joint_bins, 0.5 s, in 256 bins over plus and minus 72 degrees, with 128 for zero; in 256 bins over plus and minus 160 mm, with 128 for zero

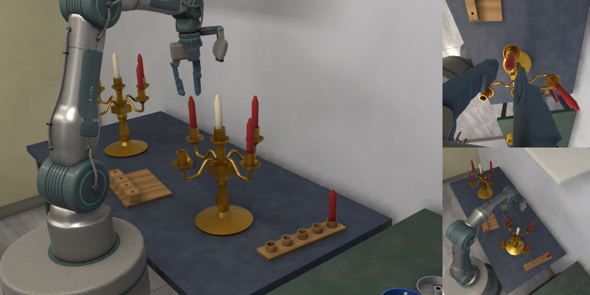R joints -19 13 91 -2 75 140, 513 159 391, 1 -4 -100, 87 -50 3, 31. Torso joints 125. Base. Camera -385 -1073 841, 58 72 -39, 77 -64 -5

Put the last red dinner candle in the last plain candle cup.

139 141 96 122 148 81 87 128 128 128 128
